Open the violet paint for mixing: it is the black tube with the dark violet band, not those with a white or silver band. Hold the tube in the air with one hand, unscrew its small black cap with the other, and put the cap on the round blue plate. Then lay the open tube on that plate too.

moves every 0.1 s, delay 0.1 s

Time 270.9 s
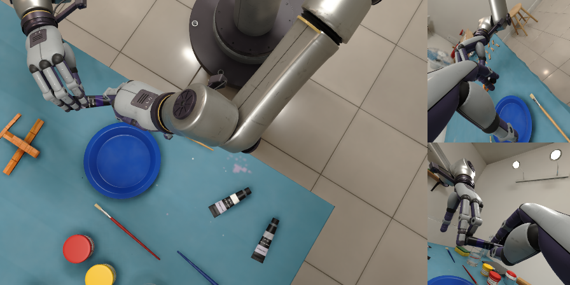C580 R436688301540550423509414449002t515538637i523556637m505557637r488557633 L464693295486598485584504445101t517506637i529377634m506398638r489469588

Rt504527489 L502502505500490502500
L503501506500488502500m500488499
L502501506500488502500m500488499
L501502506500488503500m500488499
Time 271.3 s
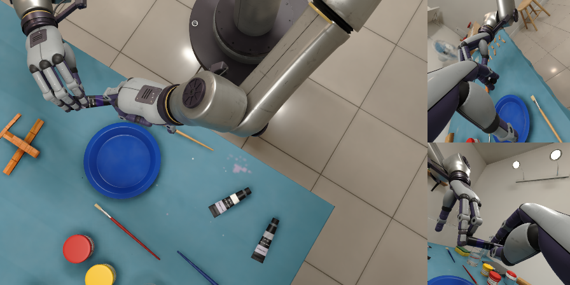C580 R436688301540550423509414449002t515538637i523556637m506557638r488557633 L465694297485597483591507459102t517506637i529378634m506396637r489469588

L501502506500489503500i499508503
L501501503500493501500m500488499
L500500501m500488499
Lm500488499
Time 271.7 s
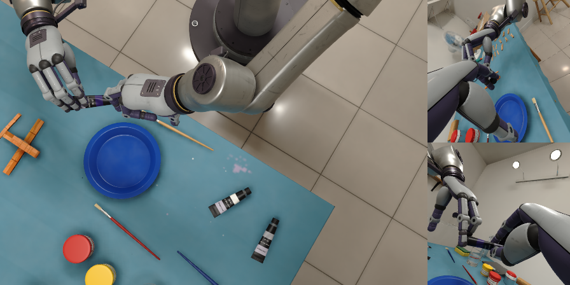C580 R436688301540550423509414449002t515538637i523556637m505557638r488557633 L466694298484597482595510469103t516506637i529378634m505395637r489469588

Lm500488499
Rt506527489i499485493r501494497 L499500500500499500500
L500501502501495501500
L500501504501490502500
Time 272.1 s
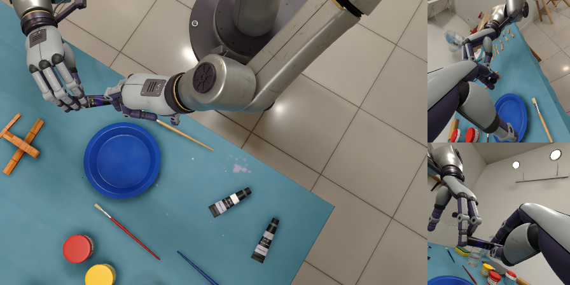C580 R436688301540550423509414449002t515538637i523556637m505557638r488557633 L466694299484597482595511472103t516505637i529377634m506394638r489469588

L501501505501488503500m500488499
L501501506502487503500
L500500506502487503500m500488499
L500501505501488502500
